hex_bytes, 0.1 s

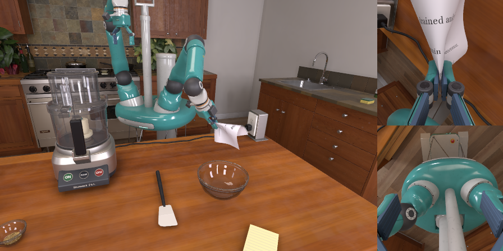R -322 41 1152, 0 100 0, -90 0 44, 96. L 130 361 915, 46 80 37, -56 59 -58, 2. Camera 493, 1 37 93, 100 -3 0

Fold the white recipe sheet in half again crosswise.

8008008008008008000007FC7E88018CE812836FFF
